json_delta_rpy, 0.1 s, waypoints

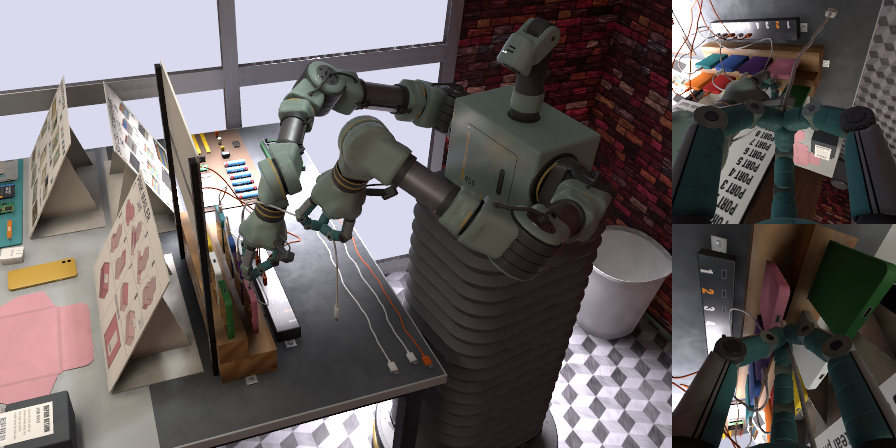R 635 -67 209, 23 -12 -97, 87 -41 26, 0, tips 0 -5 147, 8 2 147, -8 4 147. L 557 79 389, 10 -43 -90, -25 86 -44, 0, tips 0 7 134, 7 -4 134, -6 -3 134. Base. Camera 1034 944 1116, -41 -70 -59, -87 49 3

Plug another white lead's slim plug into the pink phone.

{"right": {"position": {"x": 1.6, "y": -4.0, "z": -3.2}, "rotation": {"roll": 3.4, "pitch": 4.1, "yaw": -9.9}, "thumb": {"thumb_x": 0.0, "thumb_y": 7.6, "thumb_z": -4.0}, "index": {"index_x": -12.2, "index_y": -5.1, "index_z": -6.5}, "middle": {"middle_x": 11.6, "middle_y": -6.4, "middle_z": -6.6}}, "left": {"position": {"x": 0.4, "y": 0.4, "z": -0.3}, "rotation": {"roll": -0.1, "pitch": -0.4, "yaw": -0.2}, "thumb": {"thumb_x": 0.0, "thumb_y": -6.2, "thumb_z": -5.0}, "index": {"index_x": -8.2, "index_y": 4.7, "index_z": -6.2}, "middle": {"middle_x": 8.0, "middle_y": 4.9, "middle_z": -6.0}}, "base": {"forward": -0.1, "left": -0.3, "turn_left": 0.0}}
